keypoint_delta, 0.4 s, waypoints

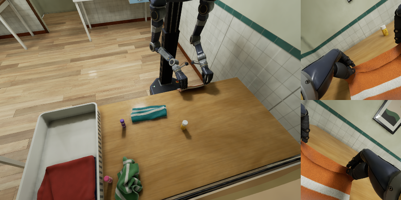R 290 855 767, 26 83 -49, 22 -55 -81, 1, tips 15 36 125, 22 51 126, 3 52 126, -13 47 122, -28 49 109. L 468 854 813, 2 83 -55, -21 54 81, 0, tips 15 -37 124, 22 -53 126, 1 -51 127, -12 -47 122, -28 -48 109. Base. Camera 1733, -1 80 59, 100 1 0

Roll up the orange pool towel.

R510517462502495493499499500t504533485i497479490m502489494r500501500l500501500 L510518463501498497501497497t504468485i498520491m504511493r500500500l500499500
